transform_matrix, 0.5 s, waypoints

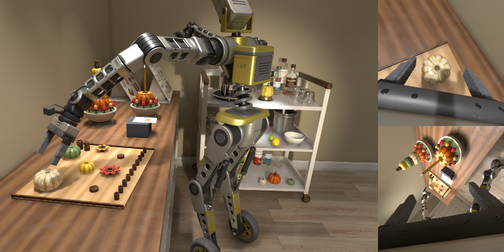R 557 -97 395, -12 75 -65, -26 -65 -71, 110. L 132 846 117, -2 61 -79, 100 4 0, 98. Base. Camera -742 1089 520, 66 -67 -34, -71 -71 4
right matrix: 0.957 -0.263 -0.121 0.557 -0.085 -0.654 0.751 -0.097 -0.277 -0.709 -0.649 0.395; gripper: 0.110
left matrix: -0.034 0.999 -0.021 0.132 0.789 0.040 0.613 0.846 0.613 0.004 -0.790 0.117; gripper: 0.098
base: 0.000 0.000 0.000

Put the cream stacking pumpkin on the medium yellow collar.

right matrix: 0.957 -0.263 -0.121 0.557 -0.084 -0.654 0.752 -0.097 -0.277 -0.709 -0.648 0.395
left matrix: -0.046 0.998 -0.033 0.127 0.789 0.056 0.612 0.852 0.613 0.002 -0.790 0.093
